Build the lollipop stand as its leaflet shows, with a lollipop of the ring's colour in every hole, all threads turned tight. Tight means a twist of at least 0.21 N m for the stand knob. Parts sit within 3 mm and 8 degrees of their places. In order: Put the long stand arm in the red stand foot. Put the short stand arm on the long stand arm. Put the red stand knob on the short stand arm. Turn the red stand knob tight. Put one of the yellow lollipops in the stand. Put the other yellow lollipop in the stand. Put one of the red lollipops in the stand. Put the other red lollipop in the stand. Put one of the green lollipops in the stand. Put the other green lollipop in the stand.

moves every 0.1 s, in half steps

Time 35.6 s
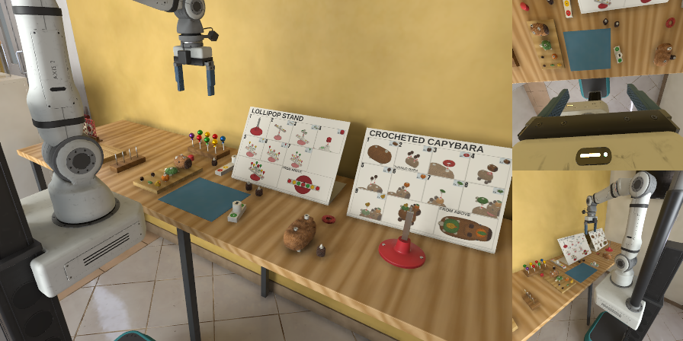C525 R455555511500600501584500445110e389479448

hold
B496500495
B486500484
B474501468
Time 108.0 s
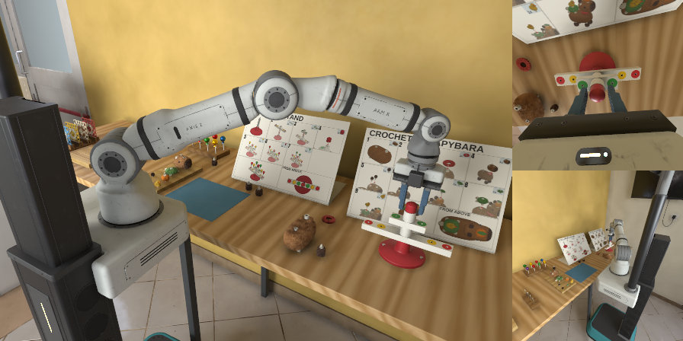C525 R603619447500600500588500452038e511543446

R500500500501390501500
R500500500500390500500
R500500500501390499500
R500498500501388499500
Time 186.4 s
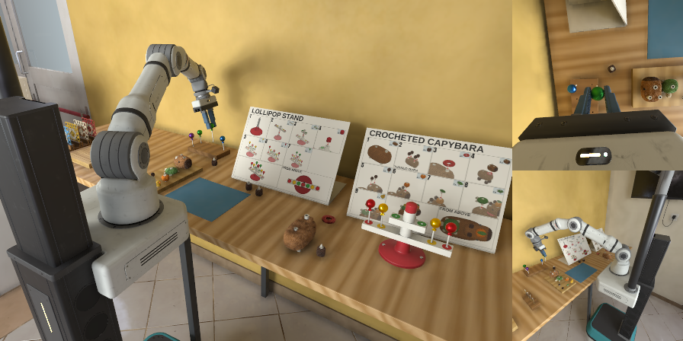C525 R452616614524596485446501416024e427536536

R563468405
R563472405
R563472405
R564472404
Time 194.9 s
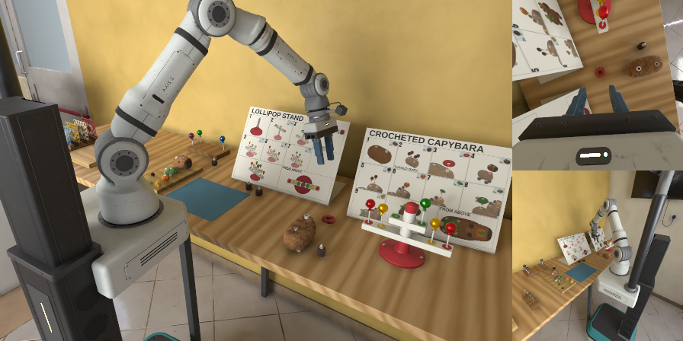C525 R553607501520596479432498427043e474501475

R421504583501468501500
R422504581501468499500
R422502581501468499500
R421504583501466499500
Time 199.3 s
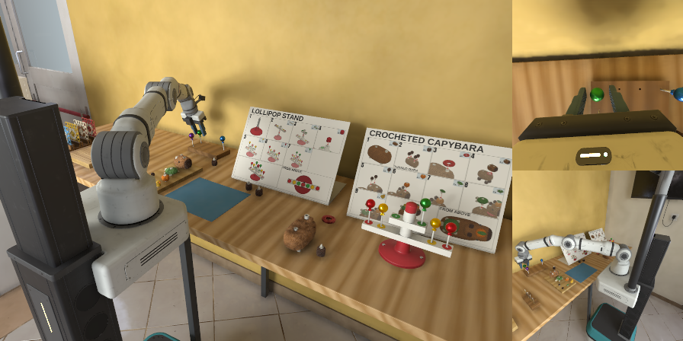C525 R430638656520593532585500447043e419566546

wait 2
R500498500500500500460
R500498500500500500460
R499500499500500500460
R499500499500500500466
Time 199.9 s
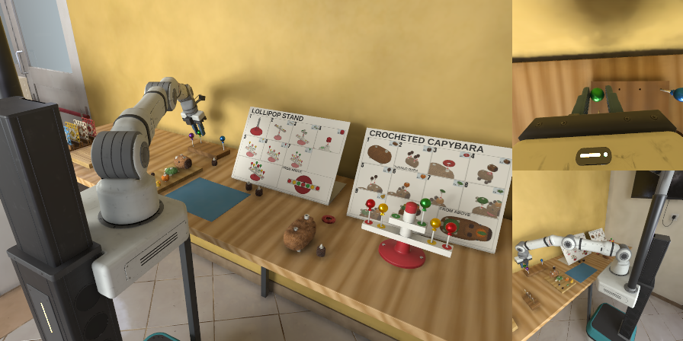C525 R430638656520593532585500447029e419566546

hold
hold
hold
hold
R500472500
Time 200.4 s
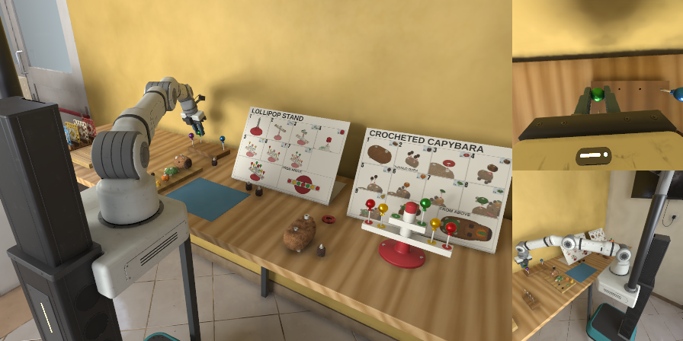C525 R430638656520593532585500447024e418566546

R503444497
R511420482
R520414463
R533426438
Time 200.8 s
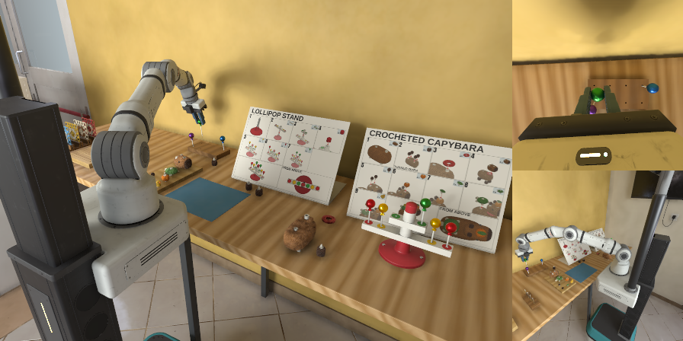C525 R433621650520592532585500447024e420550542

R545448416
R551464405
R553472401
R553476401
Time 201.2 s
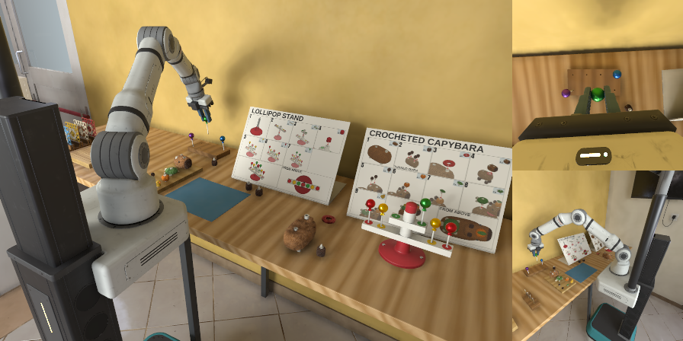C525 R444613630520592533585500447024e425522528

R551474402
R553474401
R554474402
R553474403497508500500
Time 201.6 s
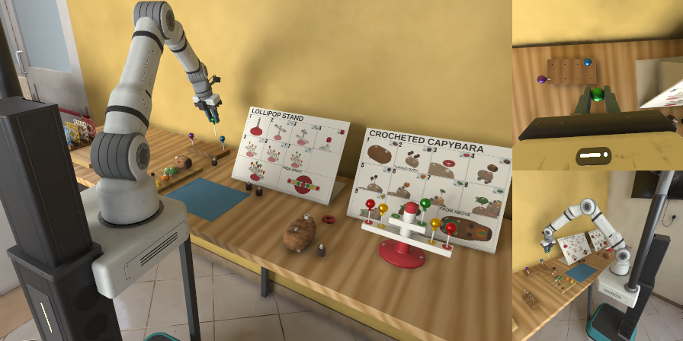C525 R456608608520592532584500446024e430506514

R554474402499514499500
R556476404500518500500
R560478405500520500500
R565482408499522499500
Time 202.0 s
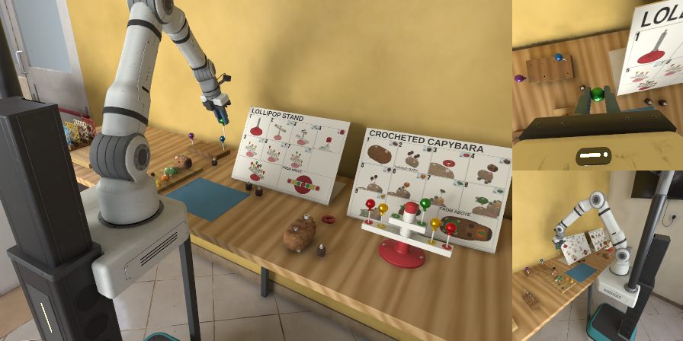C525 R467603590524592530578500437024e433495499

R569488410499522499500
R575492413500522500500
R579496417500522500500
R580498419499522499500
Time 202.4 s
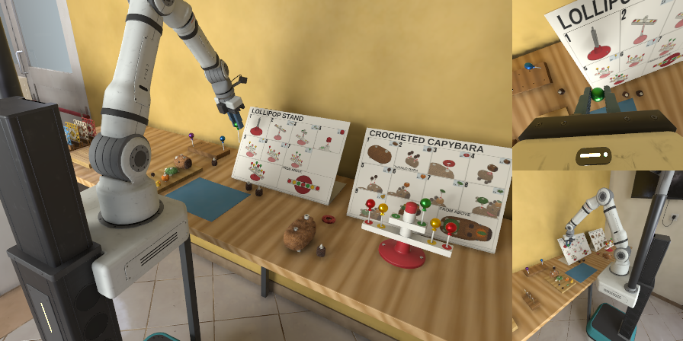C525 R485601568529592525565501424024e437490488

R582498418499522499500
R582498418499522499500
R579498417500522500500
R580498419500522500500
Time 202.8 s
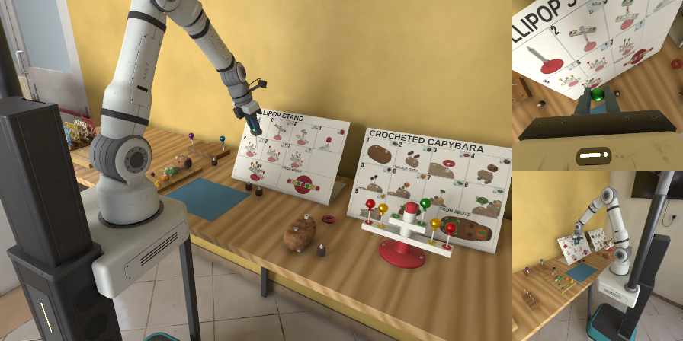C525 R500601553533592521553500415024e441488481

R580498419500520497500
R581498416500520497500
R579498417499522499500
R579498417499522499500
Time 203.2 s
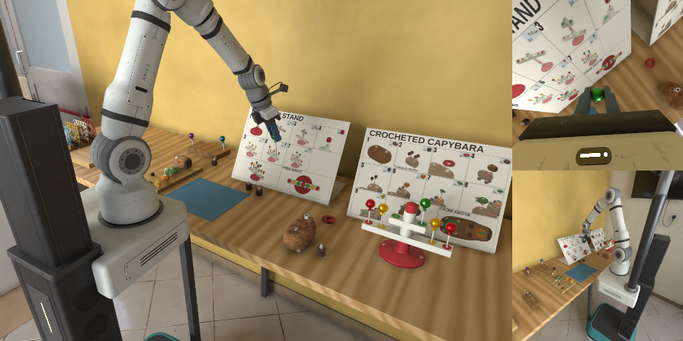C525 R520601532536592515537500407024e446487474

R580498419499522499500
R582498418500522500500
R581498416500522500500
R579498417500522497500
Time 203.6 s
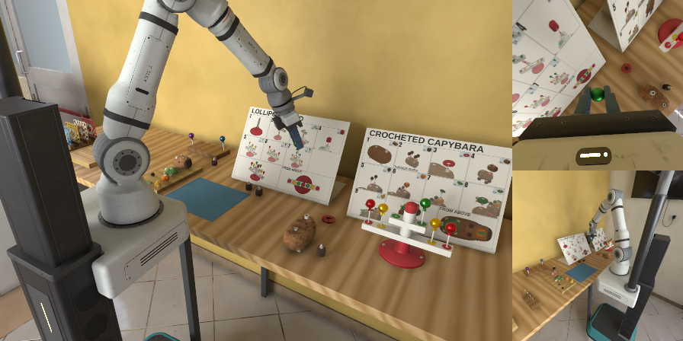C525 R537600514538592509522501402024e453488470

R579498417500520497500
R580496419499520499500
R582498418500522500500
R579498417500522500500
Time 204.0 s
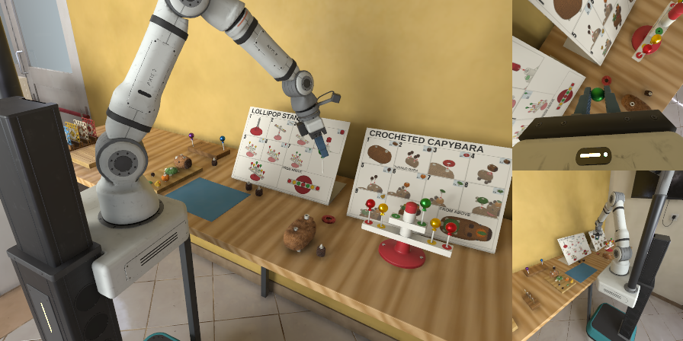C525 R555600495540592503506501400024e461491465

R579498417499520499500
R579498417500522497500
R579498417500522497500
R579498417499522499500
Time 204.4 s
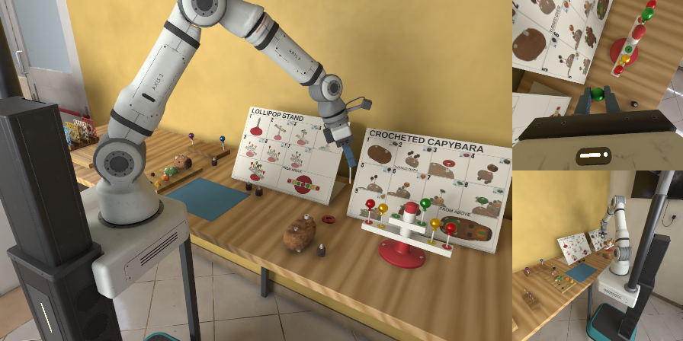C525 R572600477540591497490501401024e471495460

R579498417499520499500
R579498417500512500500
R579500420
R573512426
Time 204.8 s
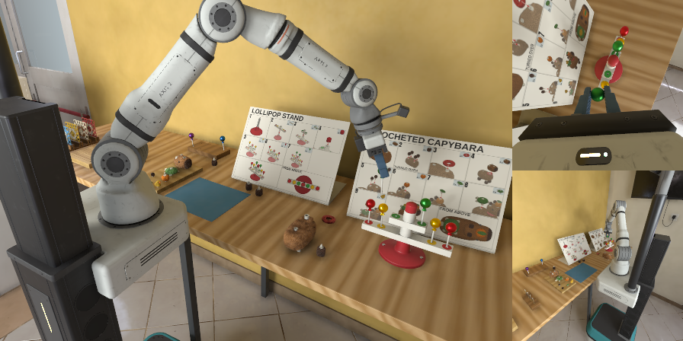C525 R589600459539592494483501402024e482503454

R563528435
R542538460
R519540483
R506524495
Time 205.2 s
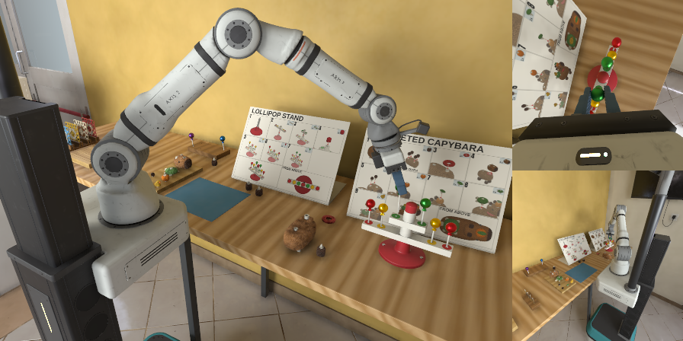C525 R596608452540592494483501402024e491510450

hold
hold
hold
R499500501
hold
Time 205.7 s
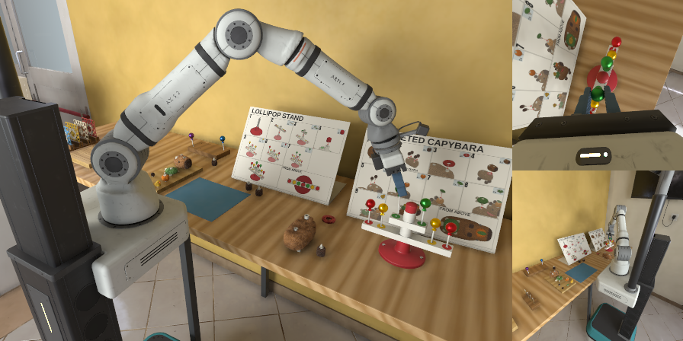C525 R596608452540591494483501402024e491511450

R500502500501500501500
R501506501504500504500
R501510501507500507500
R500510500
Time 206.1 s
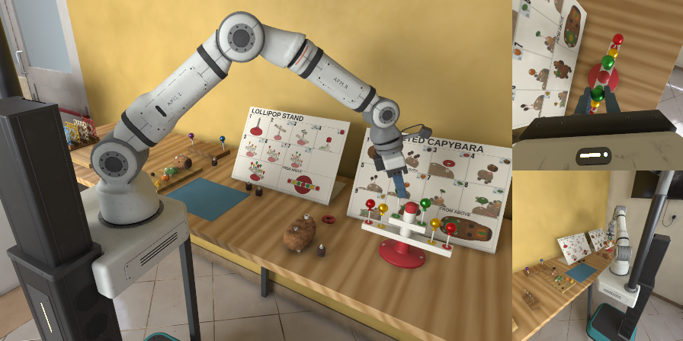C525 R597609452537593496483503402024e492512449

R500510500503500503500
R499508501
R500508500
R500510500
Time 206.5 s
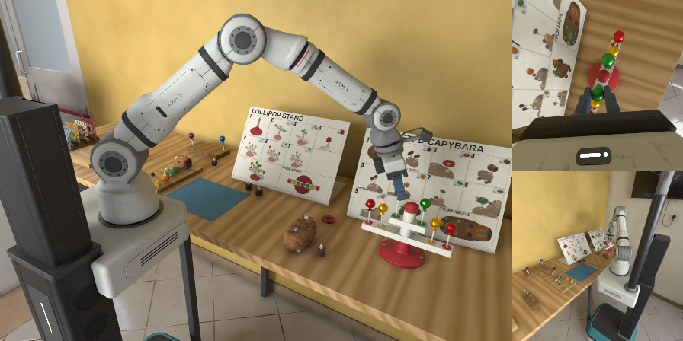C525 R596611452536593497482504402024e493513449

R500512500
R497510500
R497510500
R500510500
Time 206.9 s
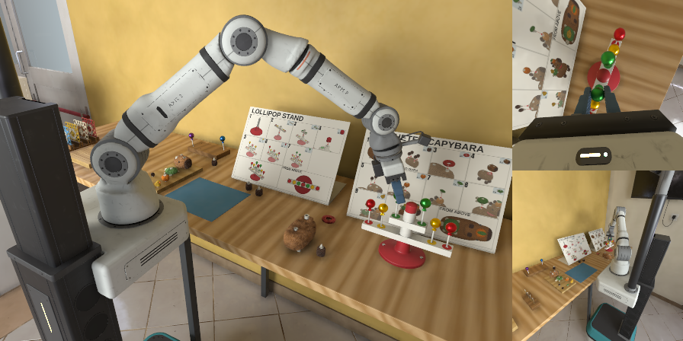C525 R596614452536593497482504402024e494514449

R500508500
hold
hold
R499502499499500501519
hold
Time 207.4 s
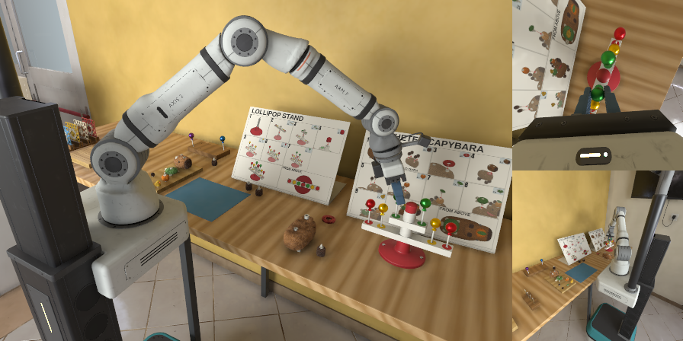C525 R596614452536593497482504402024e494514449

hold
R500500500
hold
hold
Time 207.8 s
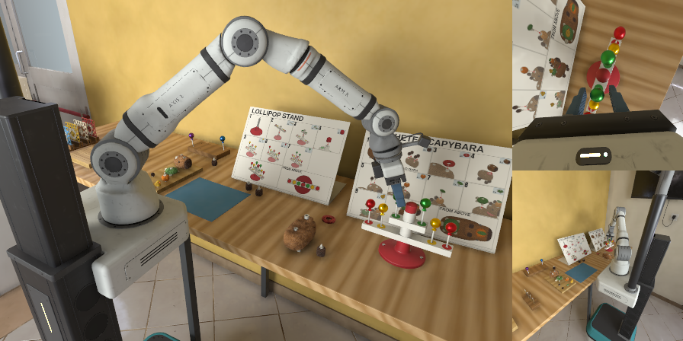C525 R596615452536593497482503402043e494514449

R500500500
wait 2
R498478504500500500527
R492454512501500501500
R480442532501500507500
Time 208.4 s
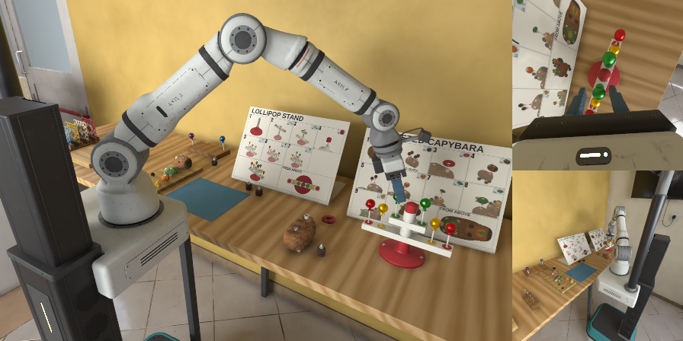C525 R596610453535594497482504402047e492512450

R465444551502500517500
R456456567502500523500
R450468575502500526500
R447474581501502528500
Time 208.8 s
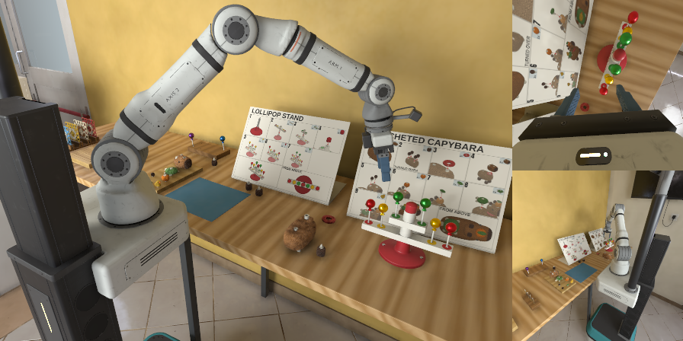C525 R586600467521598498482502402070e489509455

R447476581501502528500
R449476578502500526500
R453478570502500523500
R463484555502500514500
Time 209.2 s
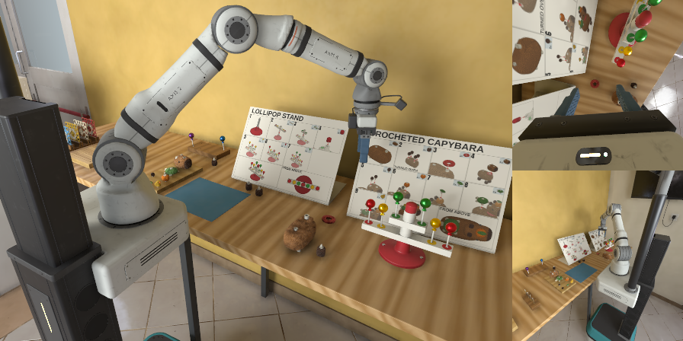C525 R575595483502600499481500402070e488509463

R477488540
R486494521
hold
hold
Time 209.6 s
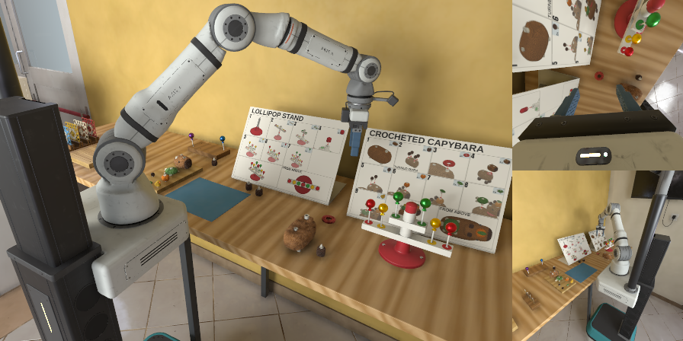C525 R572594489500600500481500402070e486508465

hold
R500498500
hold
hold
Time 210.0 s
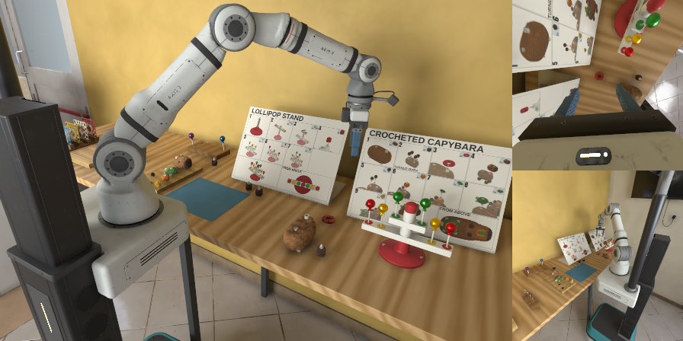C525 R572593489500600500481500402070e486508465

hold
hold
hold
hold
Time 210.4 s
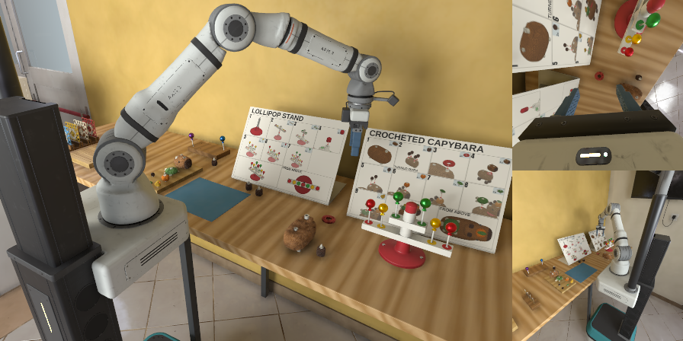C525 R572593489500600500481500402070e486508465

done
